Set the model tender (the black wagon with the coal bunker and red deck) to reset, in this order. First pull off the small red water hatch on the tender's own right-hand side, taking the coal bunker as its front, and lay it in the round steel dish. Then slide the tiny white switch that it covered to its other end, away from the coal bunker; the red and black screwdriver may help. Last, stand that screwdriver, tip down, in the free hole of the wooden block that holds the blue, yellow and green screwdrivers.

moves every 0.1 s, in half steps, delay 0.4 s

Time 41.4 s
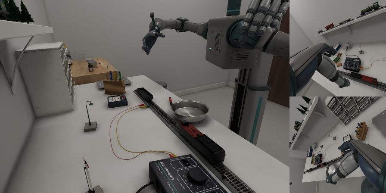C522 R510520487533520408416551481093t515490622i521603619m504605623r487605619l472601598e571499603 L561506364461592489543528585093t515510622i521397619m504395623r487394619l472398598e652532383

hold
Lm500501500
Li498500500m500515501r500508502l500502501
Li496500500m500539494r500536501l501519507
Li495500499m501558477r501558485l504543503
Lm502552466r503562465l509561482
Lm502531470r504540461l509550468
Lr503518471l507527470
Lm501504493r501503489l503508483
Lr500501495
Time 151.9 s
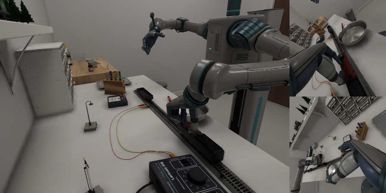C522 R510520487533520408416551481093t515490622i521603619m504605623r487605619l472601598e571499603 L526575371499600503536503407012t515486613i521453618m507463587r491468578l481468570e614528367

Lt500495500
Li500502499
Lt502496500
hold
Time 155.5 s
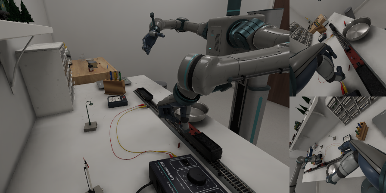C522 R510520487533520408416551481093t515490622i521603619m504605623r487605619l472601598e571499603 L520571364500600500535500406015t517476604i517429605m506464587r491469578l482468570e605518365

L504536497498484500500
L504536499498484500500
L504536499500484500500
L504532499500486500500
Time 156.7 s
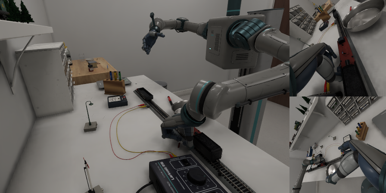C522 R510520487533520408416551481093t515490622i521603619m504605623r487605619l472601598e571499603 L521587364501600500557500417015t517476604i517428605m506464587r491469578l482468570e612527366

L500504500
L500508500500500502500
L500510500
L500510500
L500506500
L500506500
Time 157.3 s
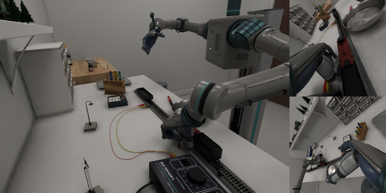C522 R510520487533520408416551481093t515490622i521603619m504605623r487605619l472601598e571499603 L521587364500600500556500417015t517476604i517428605m506464587r491469578l482468570e612527366

L500506500
L500506498
L500506500
L500506500
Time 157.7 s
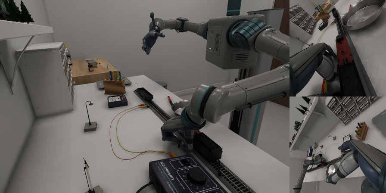C522 R510520487533520408416551481093t515490622i521603619m504605623r487605619l472601598e571499603 L521589364500600500556500417015t517476604i517428605m506464587r491469578l482468570e612527366

L500500500
hold
hold
hold
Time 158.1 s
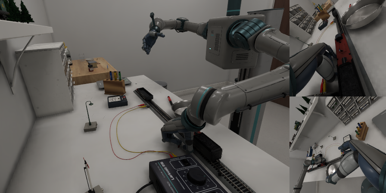C522 R510520487533520408416551481093t515490622i521603619m504605623r487605619l472601598e571499603 L521590364499600500556500417015t517476604i517429605m506464587r491469578l482468570e612527366

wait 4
L500502500
hold
hold
hold
Lt500495500i500505500
hold
hold
Lt501497500i501505500
hold
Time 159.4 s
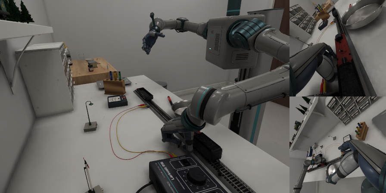C522 R510520487533520408416551481093t515490622i521603619m504605623r487605619l472601598e571499603 L521590364500600500556500417014t517476604i517429605m506464587r491469578l482468570e612527366

Lt500503500i500505500
L500502500i501505500
Li501505499
Li501505499
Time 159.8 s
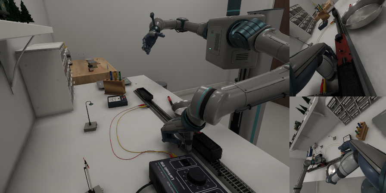C522 R510520487533520408416551481093t515490622i521603619m504605623r487605619l472601598e571499603 L521590364500600500556500417006t518470604i518436605m506464587r491469578l482468570e612527366

Li500505499
Li500505499
Li500505499
Lt500497499i500502499m500500499r500500499l501500500
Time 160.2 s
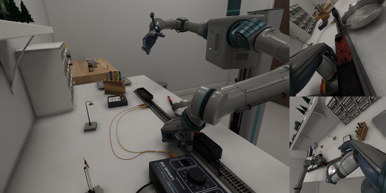C522 R510520487533520408416551481093t515490622i521603619m504605623r487605619l472601598e571499603 L521590364500600500556500417006t517474604i519441604m506464587r491469578l482468570e612527366

Lt501494499i501503498m500502496r500501496l501501497
Lt501493499m500502496l502501496
Li501503498m500502496r500501496
Lt500496501i500499501m500498503r500499502l500499503
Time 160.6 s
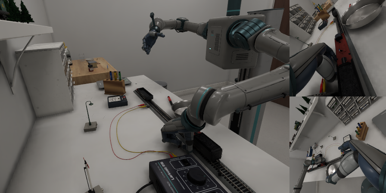C522 R510520487533520408416551481093t515490622i521603619m504605623r487605619l472601598e571499603 L521590364500600500556500417003t517473604i520447603m506464587r491469578l482468570e612527366

L500502500t499496501m500498504r500499503
Lt499496500
L500504500t500495500
Lt500499499i500502499r500500499
